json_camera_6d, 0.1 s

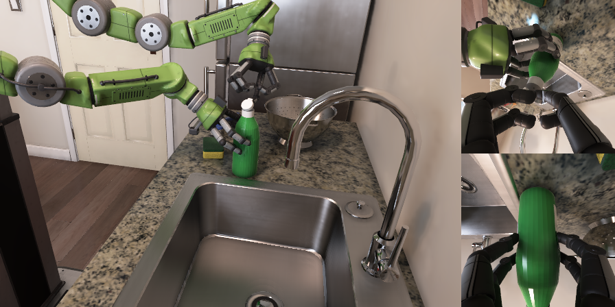R 38 -37 944, 77 62 15, 19 -44 88, 55, tips 19 -36 146, 18 34 146, -18 37 147, -18 -37 146. L 57 -142 907, -12 99 -13, 91 16 39, 0, tips 0 -1 146, 18 -11 108, -18 -11 108, -18 11 108. Camera 671, 4 -89 -46
{"right": {"position": [0.038, -0.037, 0.944], "rotation": [-0.612, 0.646, 0.456, 0.188, -0.441, 0.877], "gripper": 0.055, "thumb": [0.019, -0.036, 0.146], "index": [0.018, 0.034, 0.146], "middle": [-0.018, 0.037, 0.147], "ring": [-0.018, -0.037, 0.146]}, "left": {"position": [0.057, -0.142, 0.907], "rotation": [-0.407, 0.068, 0.911, 0.906, 0.158, 0.392], "gripper": 0.000, "thumb": [0.000, -0.001, 0.146], "index": [0.018, -0.011, 0.108], "middle": [-0.018, -0.011, 0.108], "ring": [-0.018, 0.011, 0.108]}}

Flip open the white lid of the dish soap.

{"right": {"position": [0.038, -0.036, 0.944], "rotation": [-0.609, 0.648, 0.457, 0.189, -0.442, 0.877], "gripper": 0.040, "thumb": [0.019, -0.025, 0.145], "index": [0.018, 0.020, 0.143], "middle": [-0.018, 0.021, 0.144], "ring": [-0.018, -0.021, 0.144]}, "left": {"position": [0.053, -0.147, 0.899], "rotation": [-0.407, 0.066, 0.911, 0.905, 0.161, 0.393], "gripper": 0.000, "thumb": [0.000, -0.002, 0.146], "index": [0.018, -0.011, 0.108], "middle": [-0.018, -0.011, 0.108], "ring": [-0.018, 0.011, 0.108]}}
